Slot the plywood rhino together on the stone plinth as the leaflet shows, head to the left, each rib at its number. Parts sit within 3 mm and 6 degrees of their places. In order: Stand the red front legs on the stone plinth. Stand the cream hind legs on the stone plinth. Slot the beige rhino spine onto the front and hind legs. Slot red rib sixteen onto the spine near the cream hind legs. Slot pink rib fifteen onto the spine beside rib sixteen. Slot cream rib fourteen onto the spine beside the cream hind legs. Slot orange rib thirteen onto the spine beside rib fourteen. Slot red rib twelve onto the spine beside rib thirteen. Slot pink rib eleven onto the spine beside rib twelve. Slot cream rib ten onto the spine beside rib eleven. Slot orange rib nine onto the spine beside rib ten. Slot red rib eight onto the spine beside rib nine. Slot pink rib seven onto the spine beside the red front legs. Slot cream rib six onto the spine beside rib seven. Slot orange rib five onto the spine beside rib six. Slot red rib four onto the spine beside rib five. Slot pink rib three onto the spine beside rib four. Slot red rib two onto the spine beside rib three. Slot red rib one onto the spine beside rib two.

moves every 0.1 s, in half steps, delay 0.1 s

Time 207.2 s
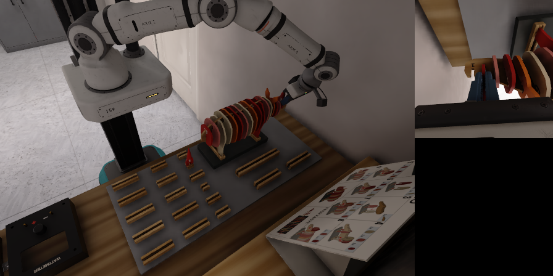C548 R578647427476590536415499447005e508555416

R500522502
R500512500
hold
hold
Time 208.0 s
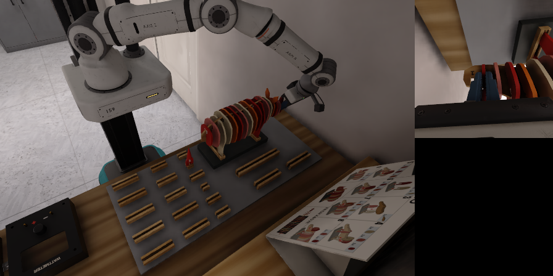C548 R578652428476590536415499447006e509558416

hold
R500494500
R501486496
R505472491
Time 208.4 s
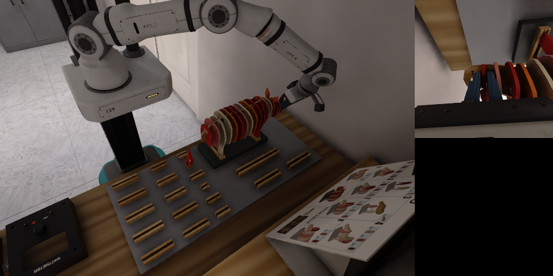C548 R579651427476590536415499447012e509558416

R508454487
R508434487500502500500
R503414492500504500500
R487406490498512500500
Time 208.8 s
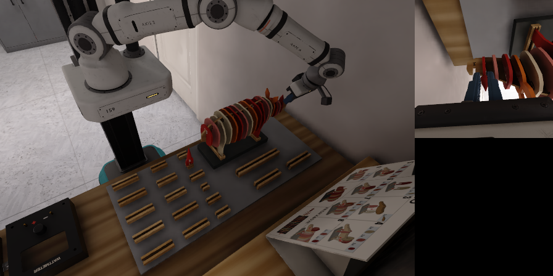C548 R580640425477590536415499448012e508555415

R463412480496524501500
R442430469496532501500
R425452461496532502500
R414472455496532502500
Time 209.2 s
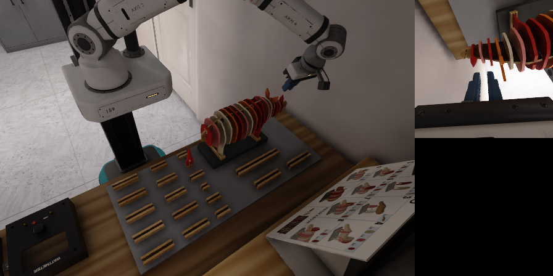C548 R573624421482591537408498461012e499534413

R411484453496534502500
R409492451496534501500
R407500451496532501500
R407504451496532502500
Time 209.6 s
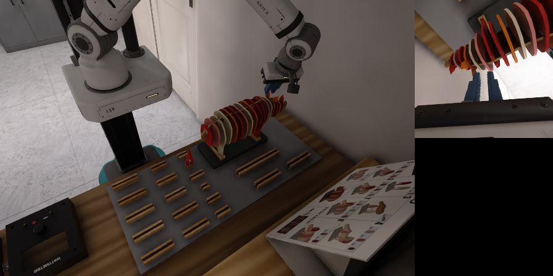C548 R555620411491592538401497485012e485516408

R409506451496534502500
R409508451496534502500
R409512451494532503500
R409514451494532503500
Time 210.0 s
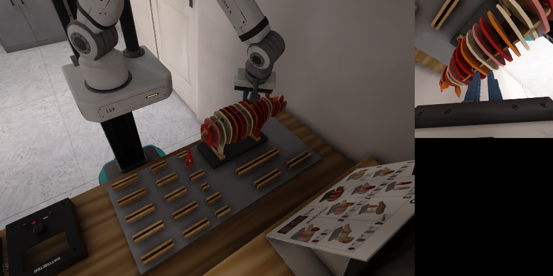C548 R533622400501593537401496513012e471505404

R409516451496532502500
R409520451496532502500
R411526451496534501500
R413532453494534501500
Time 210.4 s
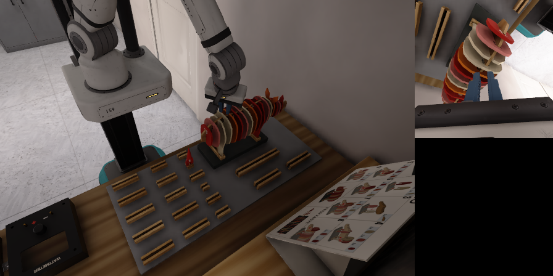C548 R514626389508594533407495536012e460499400

R413536453494532503500
R418544454496532502500
R422552455496534502500
R426562459494534503500
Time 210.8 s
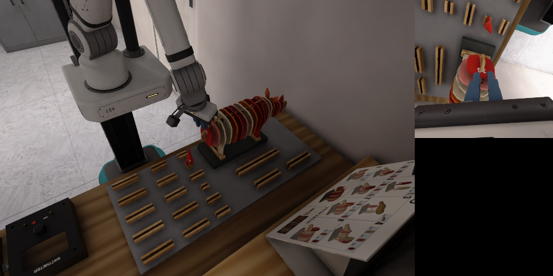C548 R496635379515595527419496558012e453497394

R435572464494532503500
R448580470496532501500
R463584478496530501500
R476580485496526502500
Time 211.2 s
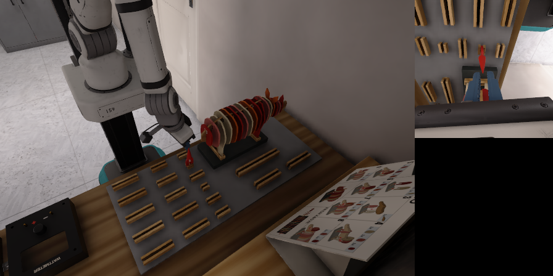C548 R483650372520596520435497576012e453503382

R487566494496522502500
R496548497496514501500
R500530500498506500500
R504516499
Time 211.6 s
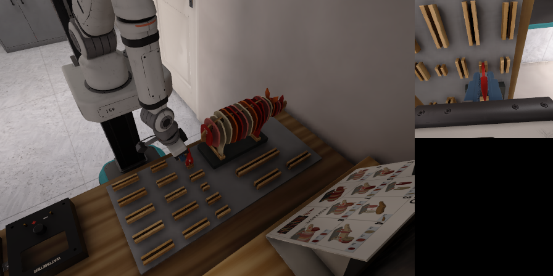C548 R481663371521597515446498584012e459514372

hold
hold
hold
hold
R500508502500502500512
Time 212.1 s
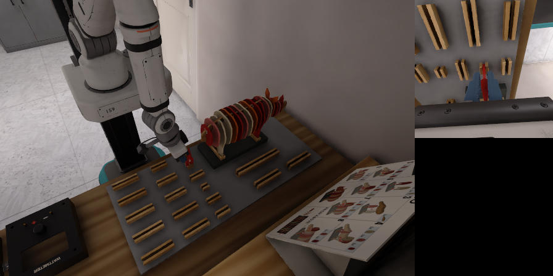C548 R481664370521597515446499584012e461515371

R502516504
R507526505
R509532505
R507534505
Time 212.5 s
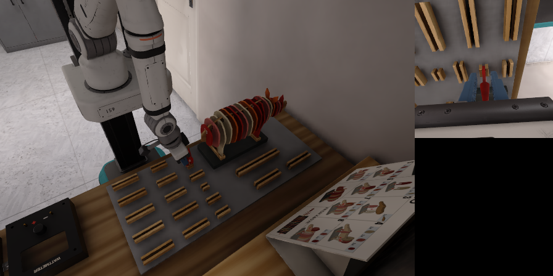C548 R482669371521597515447499585024e463518369

R506530503
R506520503
R502512502
hold
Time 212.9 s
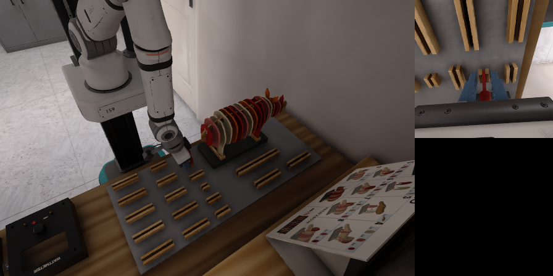C548 R484674372521597515447499585024e467524367

R500502500
hold
hold
R500498500500500500476
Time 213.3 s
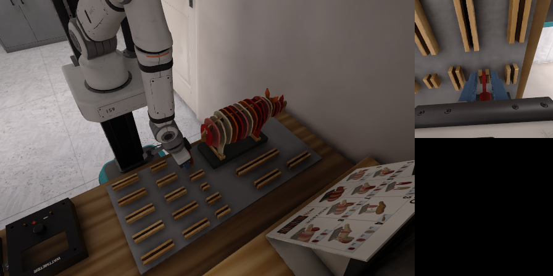C548 R484675372521597515447499585024e468525367

hold
hold
hold
hold
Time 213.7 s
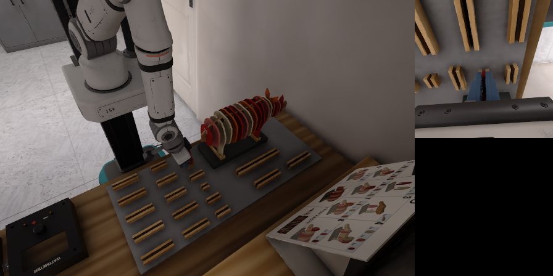C548 R484674372521597515447499585006e468525367

hold
hold
R500494500
R500484500
R500470502500498500500
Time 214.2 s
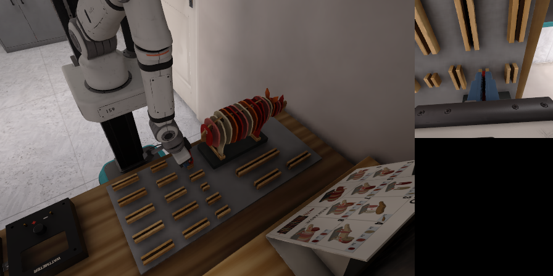C548 R484674372521597515447499585005e467525367

R500456502500494500500
R500438502500488500500
R502424502500482500500
R505412505500476500500
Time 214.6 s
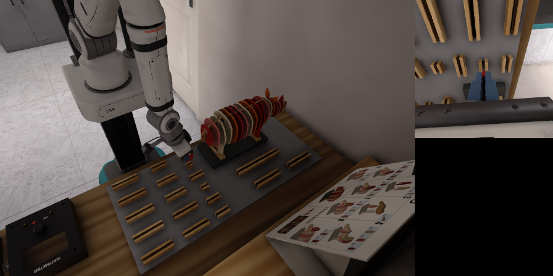C548 R484663372521597516442499581005e463516372

R507406509502474500500
R514402512502472500500
R520400516500470502500
R531400520500470502500
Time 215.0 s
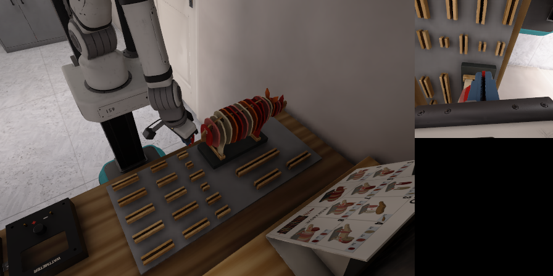C548 R486643374518596520427499568005e453501385

R541404525500470500500
R552412532500468500500
R563422536500468500500
R574436543502470500500
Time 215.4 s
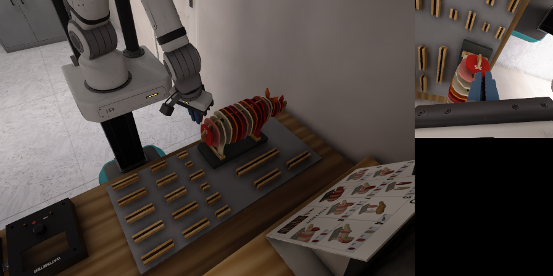C548 R496623380512597523413499550005e446492400

R581450548502470500500
R587464551502470500500
R591476553502470500500
R591488553500470498500
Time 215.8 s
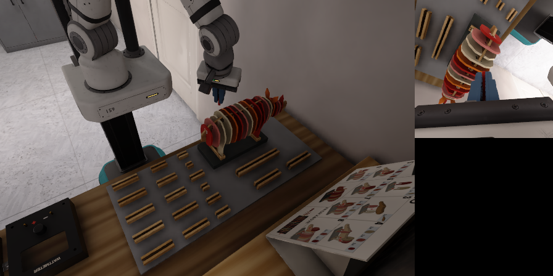C548 R513613390506597525404498530005e449492407

R593498553500470498500
R592506555502470498500
R594512555502470500500
R593514553500470500500
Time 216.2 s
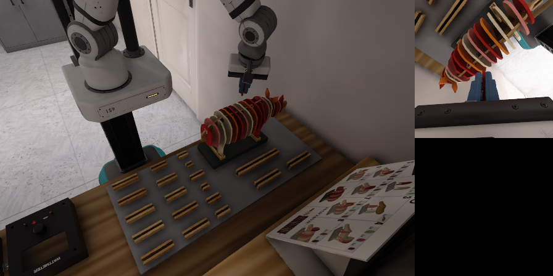C548 R533613402500596526400498507005e462497409

R591516553500470498500
R591520553502470498500
R591522551502470498500
R591524551500470500500
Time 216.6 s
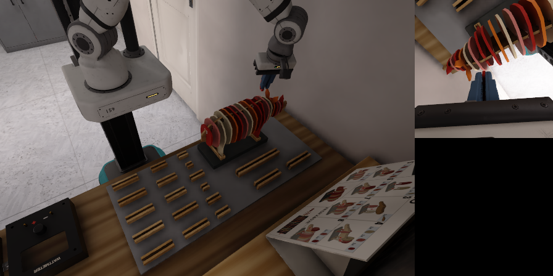C548 R552617413494596526401498485005e477508413

R589526553500470500500
R587532551500470498500
R587538549500470498500
R578546545502472498500
